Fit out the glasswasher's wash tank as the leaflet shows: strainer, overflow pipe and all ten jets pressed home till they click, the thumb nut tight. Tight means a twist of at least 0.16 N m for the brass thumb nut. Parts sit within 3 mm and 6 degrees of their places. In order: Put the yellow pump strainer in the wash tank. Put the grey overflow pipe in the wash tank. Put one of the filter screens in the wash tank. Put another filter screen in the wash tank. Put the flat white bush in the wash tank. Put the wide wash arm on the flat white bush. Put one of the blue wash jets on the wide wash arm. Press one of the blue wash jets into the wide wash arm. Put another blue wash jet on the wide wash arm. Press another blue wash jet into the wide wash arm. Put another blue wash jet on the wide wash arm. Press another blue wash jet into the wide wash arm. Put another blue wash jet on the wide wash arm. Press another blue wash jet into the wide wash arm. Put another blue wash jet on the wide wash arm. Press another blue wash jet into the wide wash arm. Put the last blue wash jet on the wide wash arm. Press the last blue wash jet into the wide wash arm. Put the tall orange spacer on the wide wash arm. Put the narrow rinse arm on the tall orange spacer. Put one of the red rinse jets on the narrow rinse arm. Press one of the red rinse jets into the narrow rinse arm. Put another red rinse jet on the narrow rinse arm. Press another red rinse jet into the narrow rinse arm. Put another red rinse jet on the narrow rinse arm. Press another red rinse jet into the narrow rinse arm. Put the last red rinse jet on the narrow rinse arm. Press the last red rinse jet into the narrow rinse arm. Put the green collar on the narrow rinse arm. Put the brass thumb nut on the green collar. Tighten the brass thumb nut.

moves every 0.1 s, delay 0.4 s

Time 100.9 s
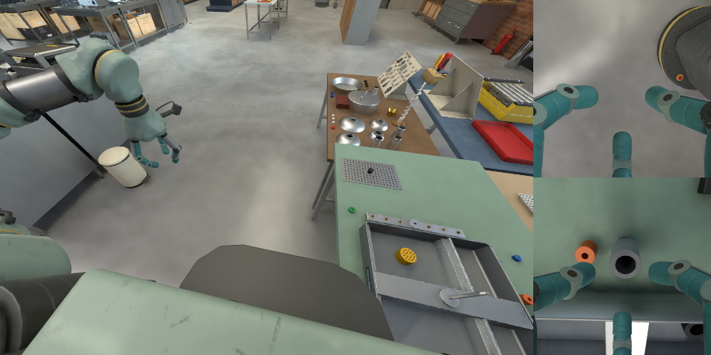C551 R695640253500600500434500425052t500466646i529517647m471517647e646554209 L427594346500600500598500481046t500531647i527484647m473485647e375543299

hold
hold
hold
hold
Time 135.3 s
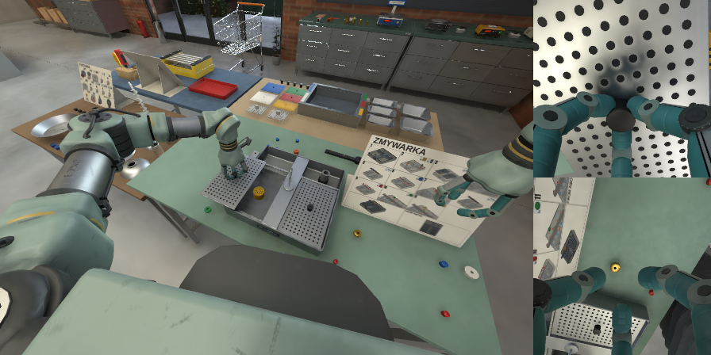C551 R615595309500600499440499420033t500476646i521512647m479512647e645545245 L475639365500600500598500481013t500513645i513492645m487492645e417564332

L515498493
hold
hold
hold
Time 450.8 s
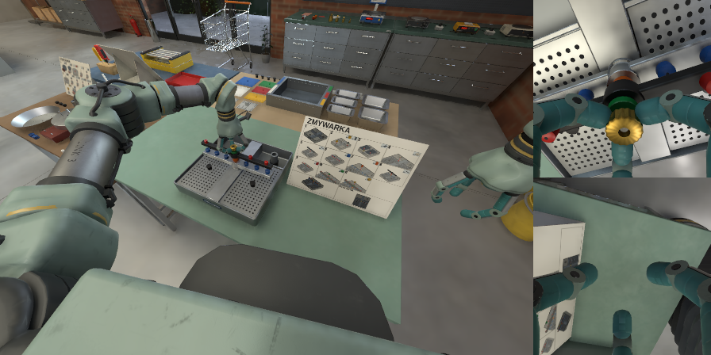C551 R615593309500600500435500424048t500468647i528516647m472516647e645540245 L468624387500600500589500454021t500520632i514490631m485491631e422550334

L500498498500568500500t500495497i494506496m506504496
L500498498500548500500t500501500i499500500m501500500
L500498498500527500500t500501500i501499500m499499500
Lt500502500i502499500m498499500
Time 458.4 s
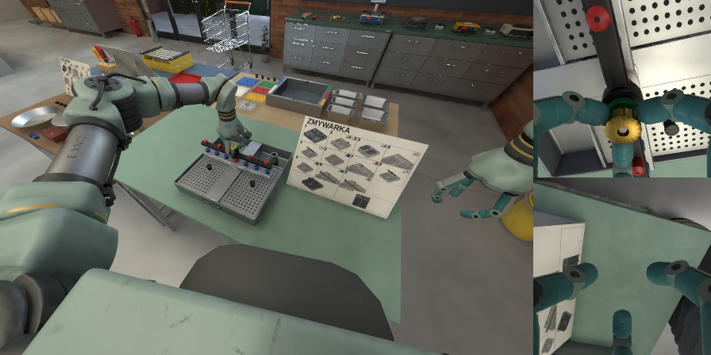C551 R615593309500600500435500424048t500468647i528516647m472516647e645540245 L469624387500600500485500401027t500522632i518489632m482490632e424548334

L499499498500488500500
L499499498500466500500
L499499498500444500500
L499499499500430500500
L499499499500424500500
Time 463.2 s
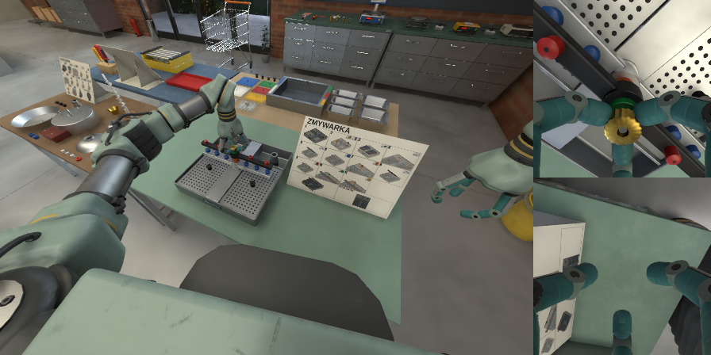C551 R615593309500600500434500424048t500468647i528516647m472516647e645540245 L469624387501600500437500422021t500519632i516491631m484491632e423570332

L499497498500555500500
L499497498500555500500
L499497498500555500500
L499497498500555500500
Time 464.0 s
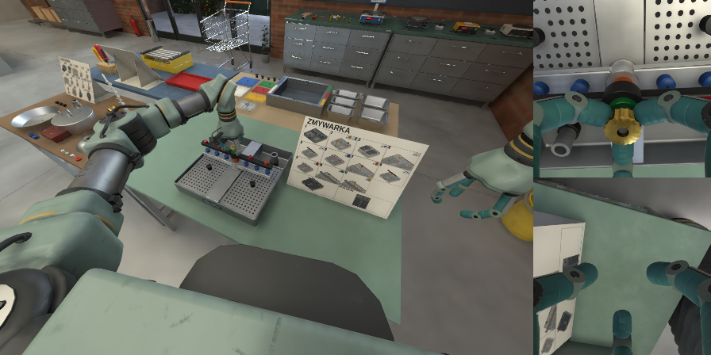C551 R615593309500600500435500424048t500468647i528516647m472516647e645540245 L469624386500600500401500512021t500519632i515491631m484492632e422564333

L499497499500554500500
L499497499500555500500
L499497499500555500500
L499497499500555500500
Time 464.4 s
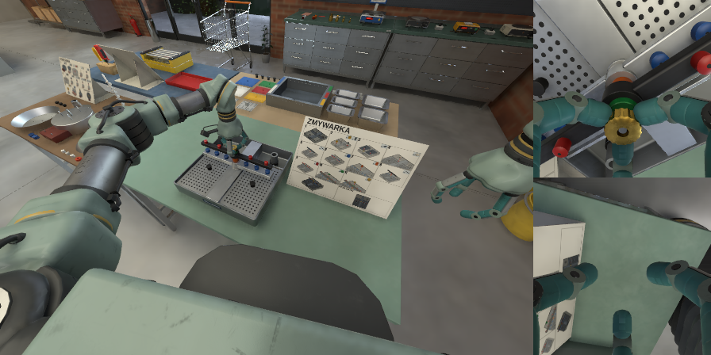C551 R615593309500600500435500424048t500468647i528516647m472516647e645540245 L469624386500600500423500564021t500519632i515491631m484492632e421561333

L499497499500555500500
L499497499500555500500
L499497499501555499500
L499497499501555499500e502496501
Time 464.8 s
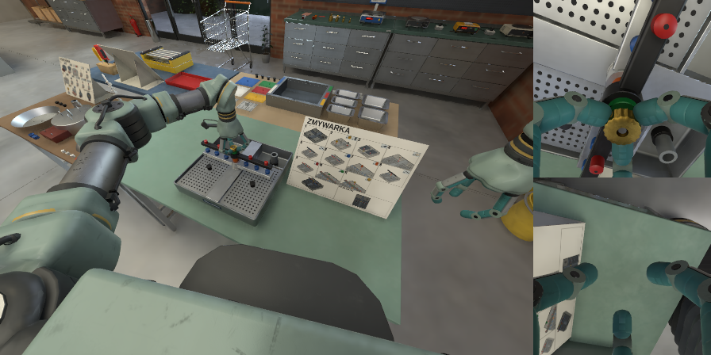C551 R615593309500600500435500424048t500468647i528516647m472516647e645540245 L469624386500600500470500595021t500519632i515491632m484491632e422558334

L499497499500555499500i489509491m513508490
L499497499500555500500
L499497499500555500500
L499497499501555500500
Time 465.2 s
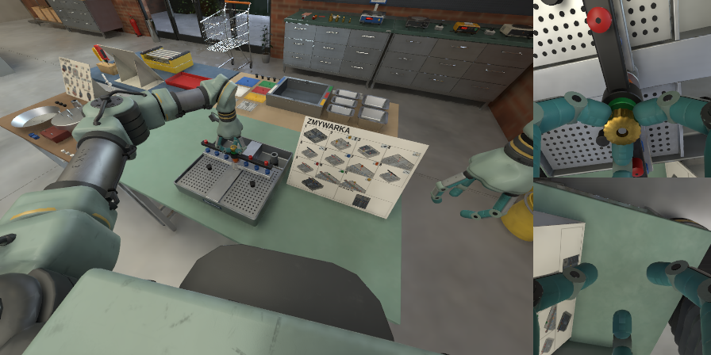C551 R615593309500600500434500424048t500468647i528516647m472516647e645540245 L469624387500600500527500596021t500518632i515491632m484491632e421556334

L499497499501555500500
L499497499501555500500
L499497499500555500500
L499497499500555500500
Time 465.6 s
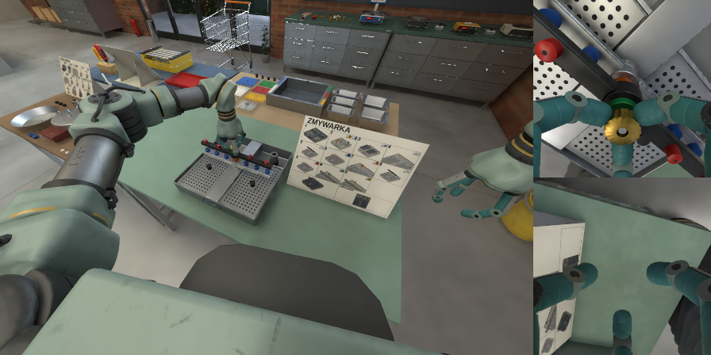C551 R615593309500600500435500424048t500468647i528516647m472516647e645540245 L469624387500600500575500567021t500518632i516491632m484491632e422554334

L499497499500555500500
L500497499500555500500
L500497499500555500500
L500497499500555500500
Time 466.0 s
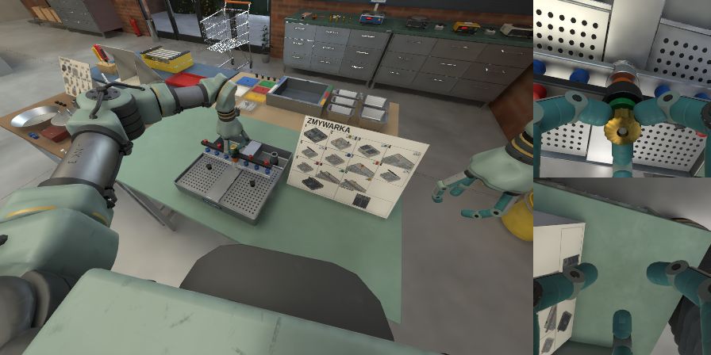C551 R615593309500600500435500424048t500468647i528516647m472516647e645540245 L469624387500600500599500515021t500519632i516491632m484491632e422552334

L500497499500555500500
L500497499500555500500
L500497499500555500500
L500497499500555500500
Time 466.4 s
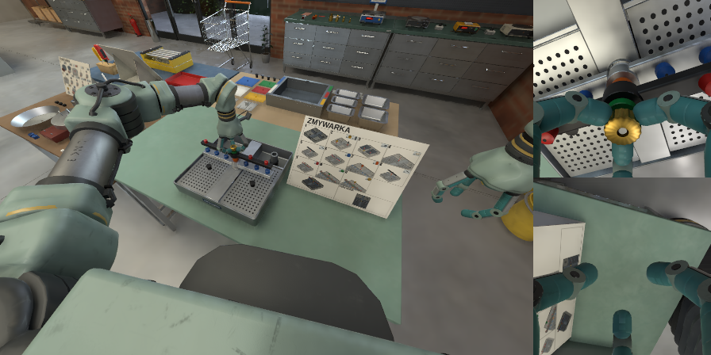C551 R615593309500600500435500424048t500468647i528516647m472516647e645540245 L469624387500600500588500453021t500519632i516491632m484491632e423550334

L500497499500555500500
L499497498501555500500
L499497499501553499500t500489493i492512492m516504490
L500497498500539500500
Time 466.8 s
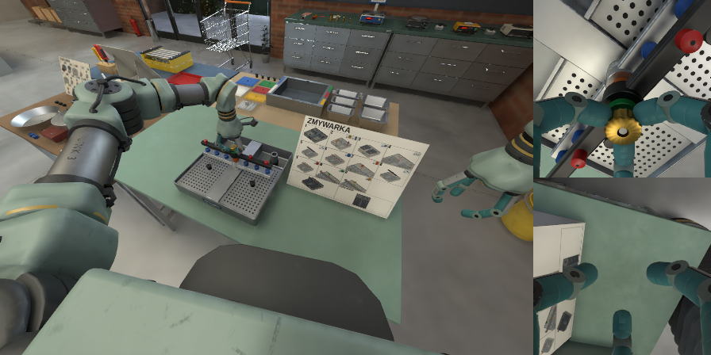C551 R615593309500600500435500424048t500468647i528516647m472516647e645540245 L469624387500600500549500413021t500519632i514490631m482493632e423549334

L499497499500524500500t500490493i493514492m517501491
hold
Lm518499491
L499499499500498500500
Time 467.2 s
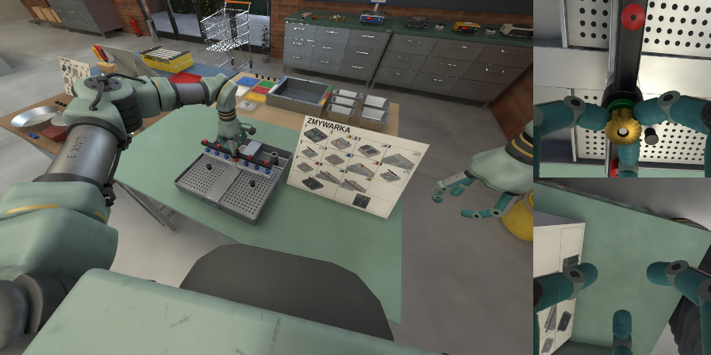C551 R615593309500600500435500424048t500468647i528516647m472516647e645540245 L469624387501600500497500400021t500519632i513488631m482497632e423547334

Li494515492m518498490
hold
hold
hold
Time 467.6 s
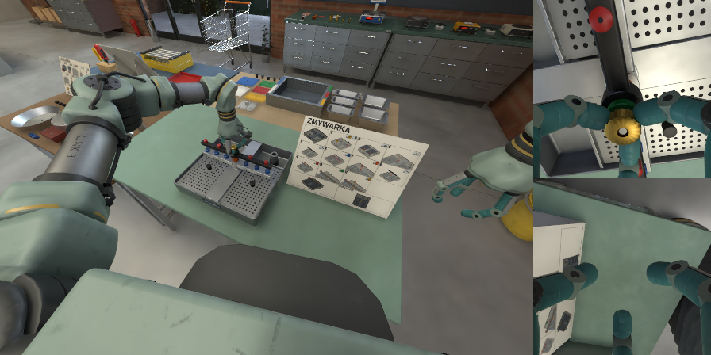C551 R615593309500600500434500424048t500468647i528516647m472516647e645540245 L469624387500600500489500401021t500519632i513489631m482496632e424547334

Lt500494497i495506497m508502496
L500498498t500499500i499500500m500501500
Lt500501500i501499500m499500500
Lt500503500i503499500m499498500
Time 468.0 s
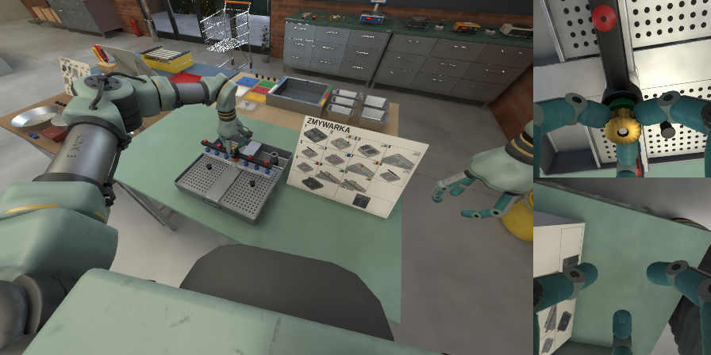C551 R615593309500600500435500424048t500468647i528516647m472516647e645540245 L469624387500600500492500400021t500519632i515490631m483494631e424547334

Lt500504499i504499499m498498499
Lt500506500i506498500m496495500
Li506498501m496494500
Lm498494500
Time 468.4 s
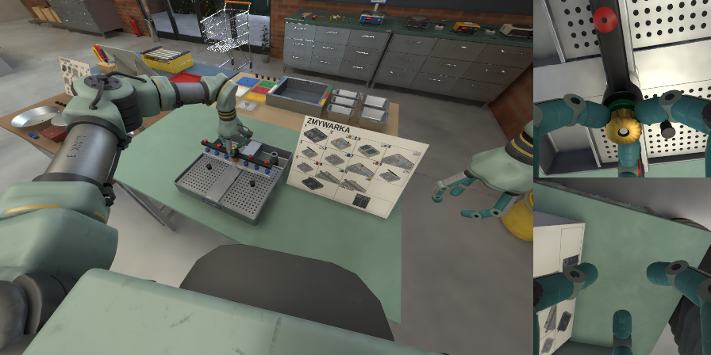C551 R615593309500600500435500424048t500468647i528516647m472516647e645540245 L469623387500600500491500400026t500521633i516489632m480494632e424547334

Lm500496500
hold
hold
hold
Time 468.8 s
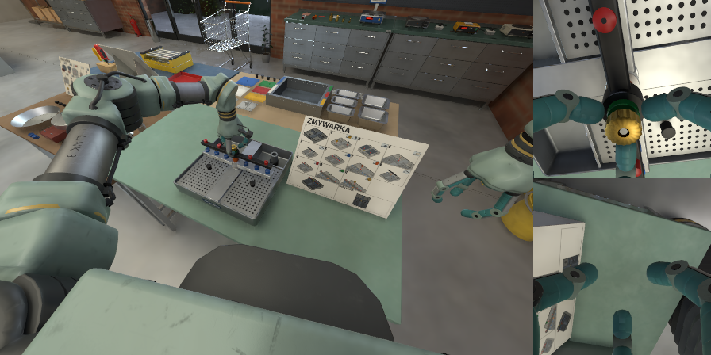C551 R615593309500600500435500424048t500468647i528516647m472516647e645540245 L469623387500600500491500400037t500526633i522487632m476488632e424547334

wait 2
L499494498
L499486498
L499474493
L498464485
L498459471
L498459456
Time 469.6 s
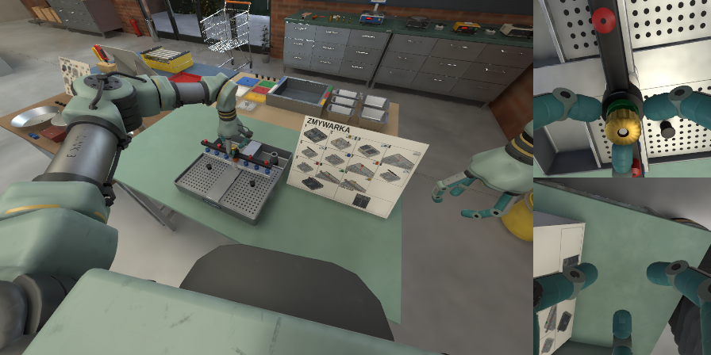C551 R615593309500600500435500424048t500468647i528516647m472516647e645540245 L469623387500600500491500400037t500527633i522487632m477487632e424546334

L498462446
L499466442
L499470445
L499475452
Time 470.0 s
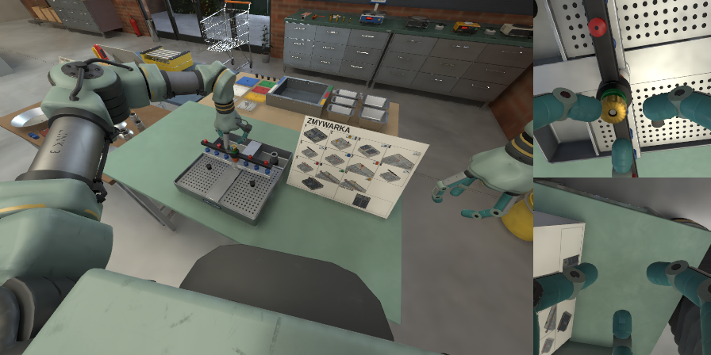C551 R615593309500600500435500424048t500468647i528516647m472516647e645540245 L469612380500600500491500400037t500527633i522487632m477487632e418539332

L499480462
L498485472
L499490481
hold
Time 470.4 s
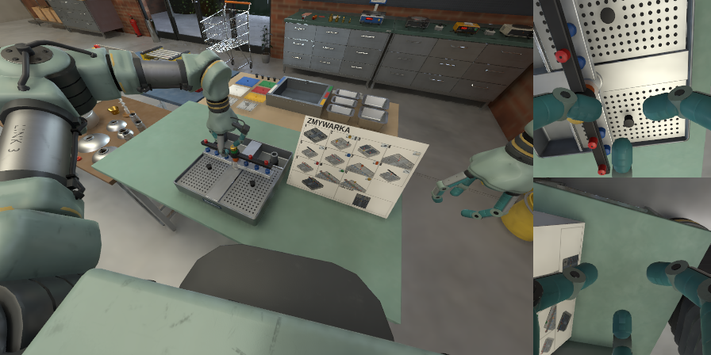C551 R615593309500600500434500424048t500468647i528516647m472516647e645540245 L469602363500600501491501400037t500527633i522487632m477487632e410533327

L499496494
L499498497500500500500
hold
hold
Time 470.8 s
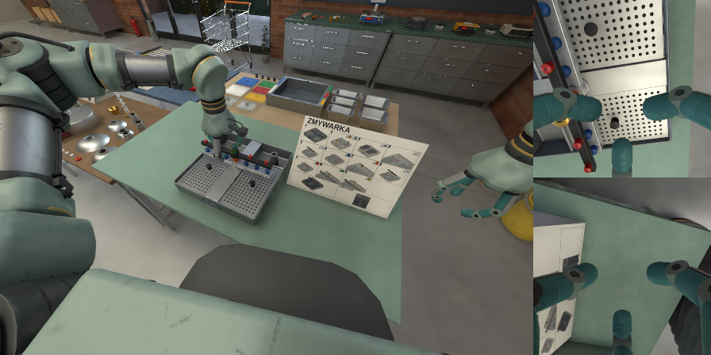C551 R615593309500600500435500424048t500468647i528516647m472516647e645540245 L469599357500600500491500400037t500527633i522487632m477487632e406530325

hold
hold
hold
L499500499
L499501499
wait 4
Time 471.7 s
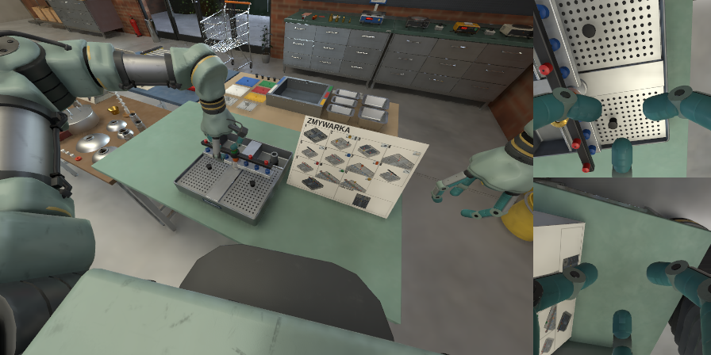C551 R615593309500600500435500424048t500468647i528516647m472516647e645540245 L469599357500600500491500400037t500527633i522487632m477487632e406530324

hold
hold
hold
hold
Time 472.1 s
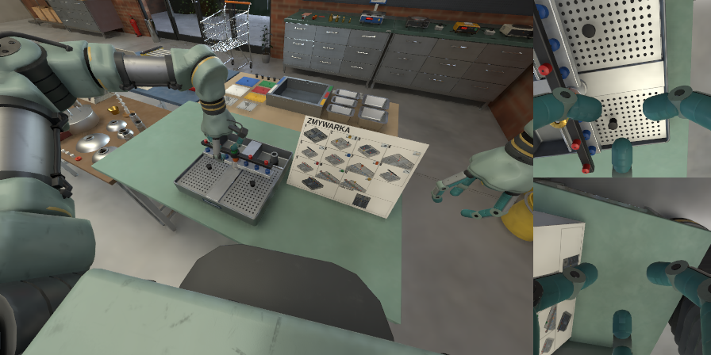C551 R615593309500600500435500424048t500468647i528516647m472516647e645540245 L469599357500600500491500400037t500527633i522487632m477487632e406531325

hold
hold
hold
hold
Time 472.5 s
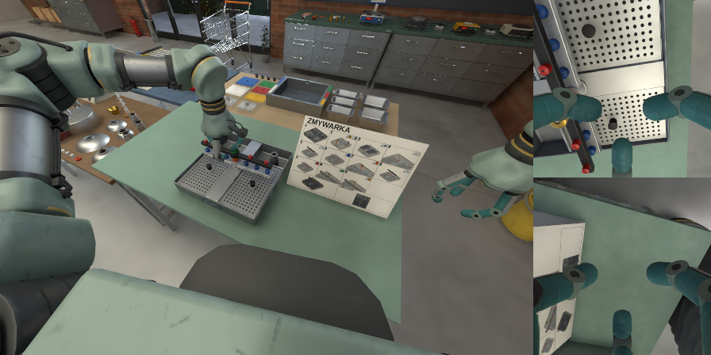C551 R615593309500600500435500424048t500468647i528516647m472516647e645540245 L469599357500600500491500400037t500527633i522487632m477487632e406531324

hold
hold
hold
hold
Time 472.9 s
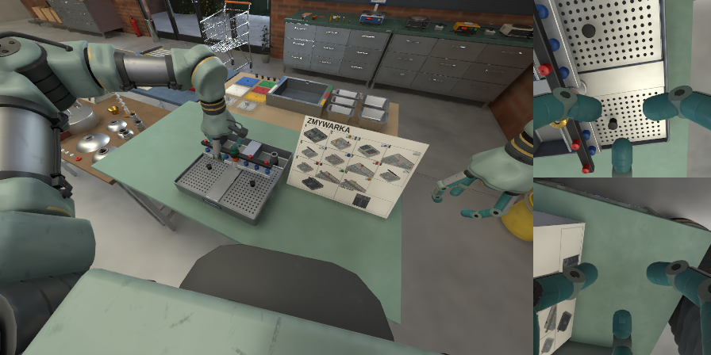C551 R615593309500600500435500424048t500468647i528516647m472516647e645540245 L469599357500600500491500400037t500527633i522487632m477487632e406531324

done
